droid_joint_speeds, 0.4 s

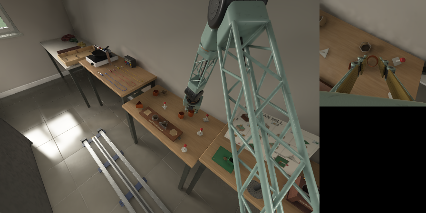R joints -15 54 111 -128 14 -28, 868 160 87, 43 -8 -90, -18 -98 0, 45. Torso joints 159. Base. Head 14 45. Camera 60 230 889, 69 18 -70, 25 -97 0

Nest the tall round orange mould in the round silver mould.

[-0.23, -0.17, 0.03, 0.86, 0.00, -0.66, 0.79, 0.000, 0.000, 0.000, 0.000, 0.00, 0.00]
